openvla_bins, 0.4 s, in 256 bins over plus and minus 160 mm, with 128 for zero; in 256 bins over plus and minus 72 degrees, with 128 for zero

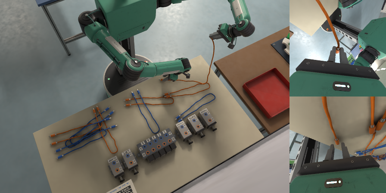R 139 -130 1548, -52 31 79, -9 91 -41, 24. L 404 -357 1320, -57 -1 82, -73 -46 -51, 13. Base. Camera 1389, -1 -42 -91

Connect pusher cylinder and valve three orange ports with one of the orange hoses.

125 134 145 128 128 129 56 128 128 128 128 128 128 0 128 128 128
